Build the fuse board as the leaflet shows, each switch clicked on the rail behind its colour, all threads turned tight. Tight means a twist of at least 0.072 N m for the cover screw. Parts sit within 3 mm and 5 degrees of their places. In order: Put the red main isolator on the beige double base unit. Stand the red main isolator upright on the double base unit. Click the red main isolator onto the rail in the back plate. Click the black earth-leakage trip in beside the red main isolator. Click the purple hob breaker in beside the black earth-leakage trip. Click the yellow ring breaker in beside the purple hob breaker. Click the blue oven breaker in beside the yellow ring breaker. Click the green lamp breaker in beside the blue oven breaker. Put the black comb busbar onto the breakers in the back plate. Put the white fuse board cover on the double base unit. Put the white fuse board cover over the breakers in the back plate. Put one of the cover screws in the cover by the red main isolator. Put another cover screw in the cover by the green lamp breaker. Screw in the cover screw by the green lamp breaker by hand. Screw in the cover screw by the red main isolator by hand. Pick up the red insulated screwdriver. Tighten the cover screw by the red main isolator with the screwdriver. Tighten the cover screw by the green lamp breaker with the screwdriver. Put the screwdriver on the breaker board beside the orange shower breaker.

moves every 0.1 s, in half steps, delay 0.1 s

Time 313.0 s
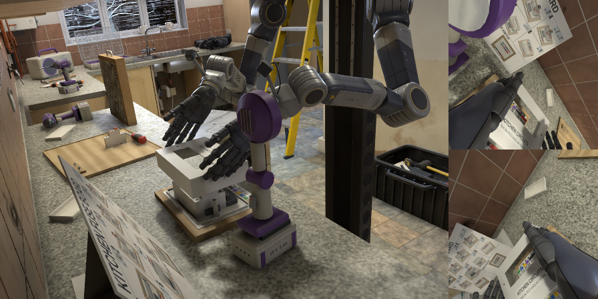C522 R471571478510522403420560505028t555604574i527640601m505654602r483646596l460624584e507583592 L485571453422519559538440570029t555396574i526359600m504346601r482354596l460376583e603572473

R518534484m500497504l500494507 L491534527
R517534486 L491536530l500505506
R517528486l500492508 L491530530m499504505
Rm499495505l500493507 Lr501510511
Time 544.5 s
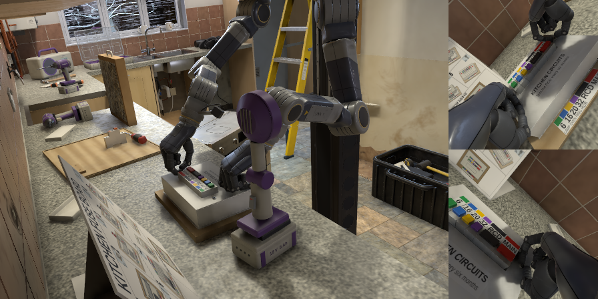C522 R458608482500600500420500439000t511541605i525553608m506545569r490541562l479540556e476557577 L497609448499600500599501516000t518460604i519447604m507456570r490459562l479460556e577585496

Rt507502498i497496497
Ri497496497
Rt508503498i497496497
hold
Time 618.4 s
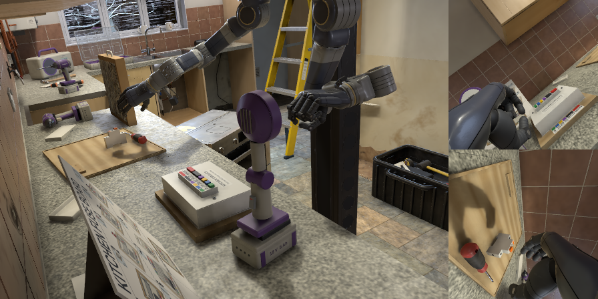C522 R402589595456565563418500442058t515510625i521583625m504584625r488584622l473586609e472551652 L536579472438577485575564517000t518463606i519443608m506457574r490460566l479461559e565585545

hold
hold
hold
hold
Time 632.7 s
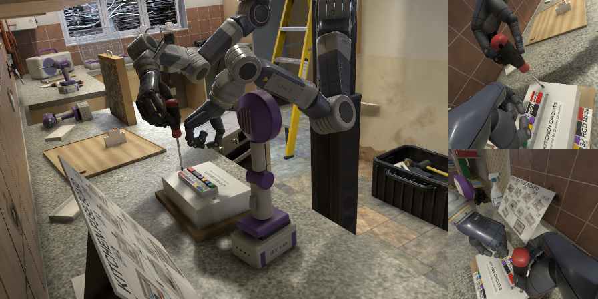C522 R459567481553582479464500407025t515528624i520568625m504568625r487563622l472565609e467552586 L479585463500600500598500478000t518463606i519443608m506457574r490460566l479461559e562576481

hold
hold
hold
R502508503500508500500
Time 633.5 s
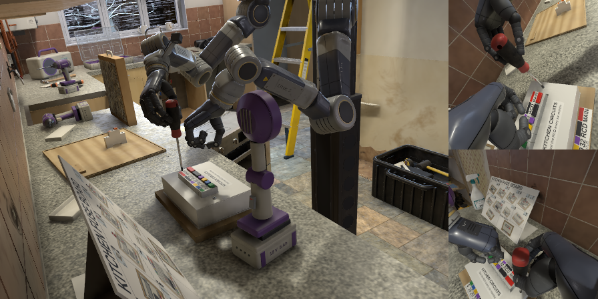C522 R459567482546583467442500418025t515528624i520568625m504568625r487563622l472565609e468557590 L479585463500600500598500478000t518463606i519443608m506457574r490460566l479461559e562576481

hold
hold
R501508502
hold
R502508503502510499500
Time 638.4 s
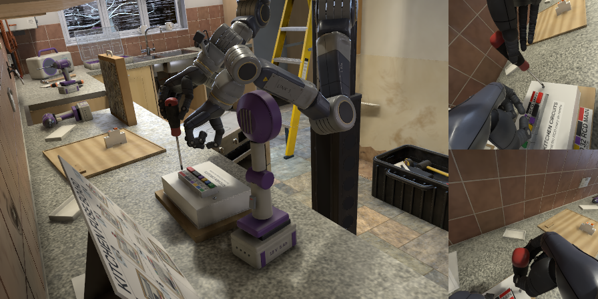C522 R460565482480583448406499534025t514528624i520568625m504568625r487563622l472565609e485558568 L479585463500600500598500478000t518463606i519443608m506457574r490460566l479461559e562576481

R498496504500468500500
R496496505499464498500
R496498505499464498500
R498496504498464501500
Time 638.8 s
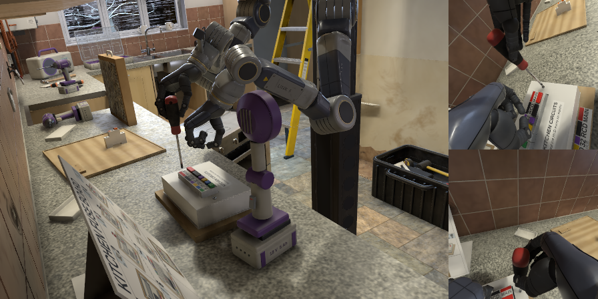C522 R459564482494583445400500510025t514528624i520568625m504568625r487563622l472565609e482561574 L479585463500600500598500478000t518463606i519443608m506457574r490460566l479461559e562576481

R499498503500464500500e481508534
R499496503499464498500
R497496502499464498500
R497498502500464500500t503527491i500481494
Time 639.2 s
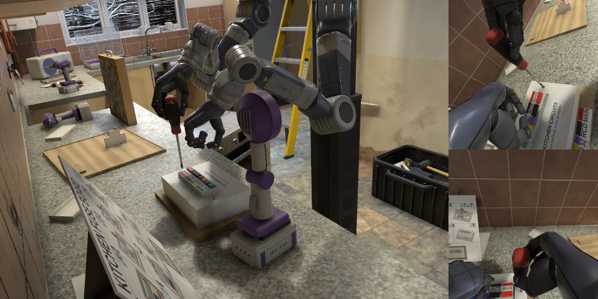C522 R460564482510583445402500482025t514528624i520568625m504568625r487563622l472565609e478563581 L479585463500600500598500478000t518463606i519443608m506457574r490460566l479461559e562576481

R498498504500464500500
R498496504499464498500
R497496502499464498500
R497496502498464501500
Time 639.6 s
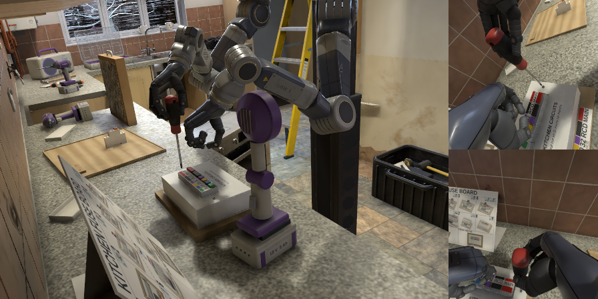C522 R459564482526583450410501455025t514528624i521568625m504568625r487563622l472565609e475563586 L479585463500600500598500478000t518463606i519443608m506457574r490460566l479461559e562576481

R497498502500466500500e482486512
R498498501500466500500
R498496501500464500500
R498496501499464498500
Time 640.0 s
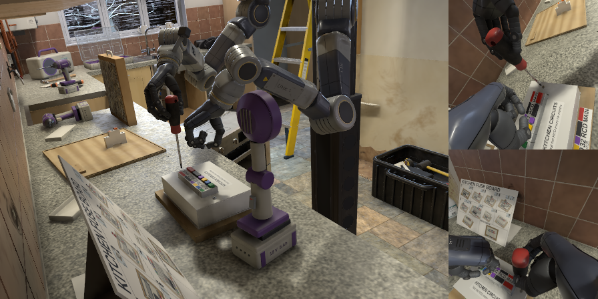C522 R459564482538583459426501433025t514528624i521568625m504568625r487563622l472565609e472561588 L479585463500600500598500478000t518463606i519443608m506457574r490460566l479461559e562576481

R498496501499464498500t504527490
R498498501500464500500
R500498500500464500500
R500496500500464500500
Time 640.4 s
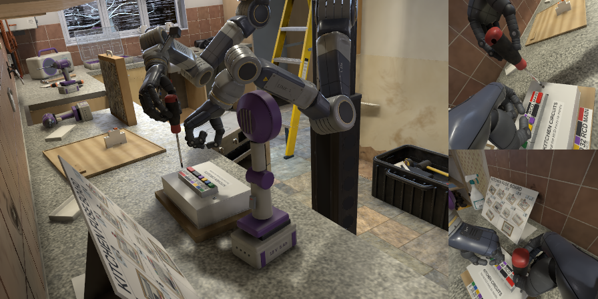C522 R459563482549583471447502415025t515528624i521568625m504568625r487563622l472565609e469556587 L479585463500600500598500478000t518463606i519443608m506457574r490460566l479461559e562576481

R500496500498464501500
R501498502498464501500
R499500503500470500500
R501502502500476500500
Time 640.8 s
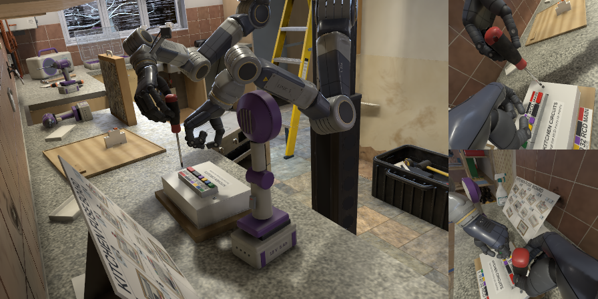C522 R459563482554582484470501405025t515528624i521568625m504568625r487563622l472565609e468550581 L479585463500600500598500478000t518463606i519443608m506457574r490460566l479461559e562576481

R501502502500486500500
hold
R500500504
hold
hold
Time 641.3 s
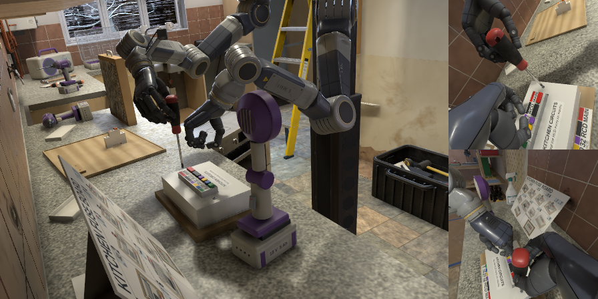C522 R459564481556582490481502402025t515528624i521568625m504568625r487563622l472565609e468546578 L479585463500600500598500478000t518463606i519443608m506457574r490460566l479461559e562576481

hold
R499504503
R498508504
R499506506
R500502504
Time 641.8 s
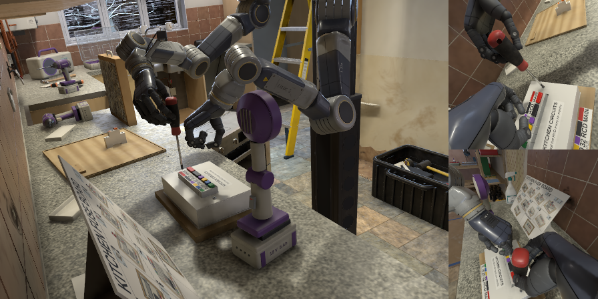C522 R458565481556582490481502402025t515528624i521568625m504568625r487563622l472565609e468546578 L479585463500600500598500478000t518463606i519443608m506457574r490460566l479461559e562576481

R502500503
R502502503
R502504503
R502504503
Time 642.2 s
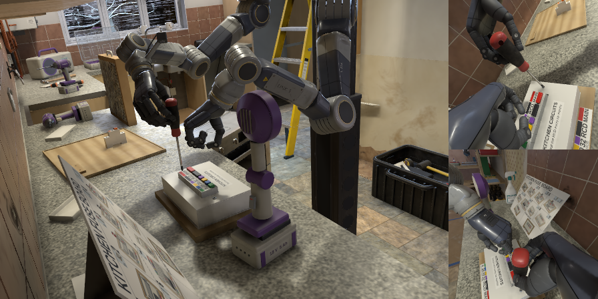C522 R458566482556582490481502402025t515528624i521568625m504568625r487563622l472565609e468547578 L479585463500600500598500478000t518463606i519443608m506457574r490460566l479461559e562576481

R502504503
R500504504
R500506504500498500500
R502506503
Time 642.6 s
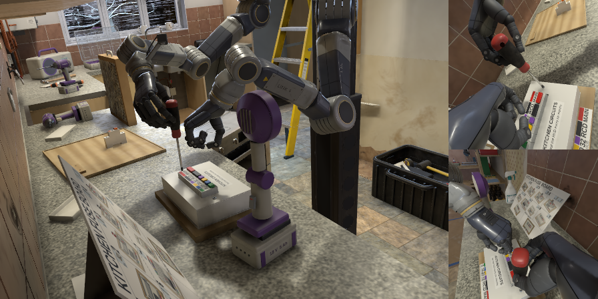C522 R458567482556582490481501402025t515528624i521568625m504568625r487563622l472565609e468547578 L479585463500600500598500478000t518463606i519443608m506457574r490460566l479461559e562576481

R502506503500500500500
hold
hold
hold
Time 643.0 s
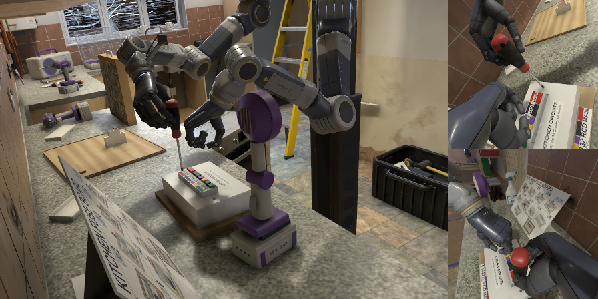C522 R458567481556582490481500402025t516528624i521568625m504568625r487563622l472565609e468547578 L479585463500600500598500478000t518463606i519443608m506457574r490460566l479461559e562576481

hold
R502508503
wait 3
R502508506502508499500
R503508508503524501500
R503508508501534502500
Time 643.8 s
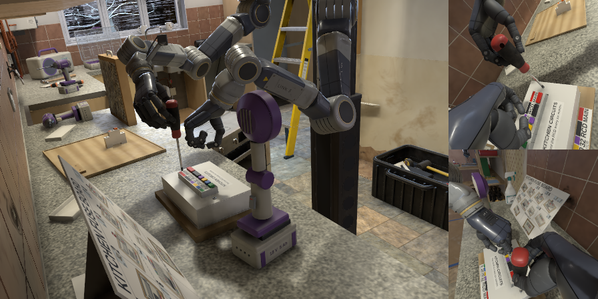C522 R458567481556582488479501402025t516528624i521568625m504567625r487563622l472565609e468548579 L479585463500600500598500478000t518463606i519443608m506457574r490460566l479461559e562576481

R504508509500536500500
R504508509502536499500
R504508507502538499500
R506508506502538499500
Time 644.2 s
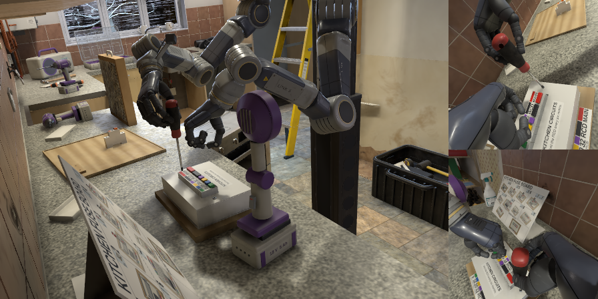C522 R458567482551582474454500411025t516528624i521568625m504568625r487563622l472565609e470556586 L479585463500600500598500478000t518463606i519443608m506457574r490460566l479461559e562576481

R506510506503538501500
R504510507503538501500
R504508507502536499500
R506508506502536499500
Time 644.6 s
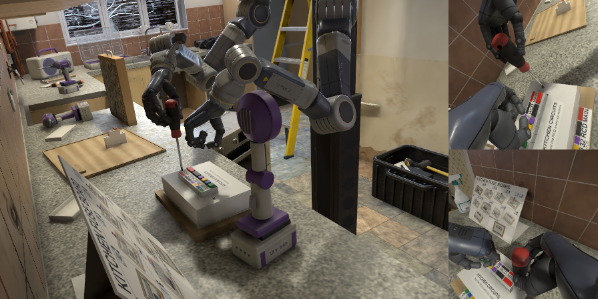C522 R458567482541582461431500428025t516528624i522568625m504568625r487563622l472565609e473562589 L479585463500600500598500478000t518463606i519443608m506457574r490460566l479461559e562576481

R508510505503538501500
R508510505503538501500
R507508503502538499500t502527491i499480493
R505508504502538499500
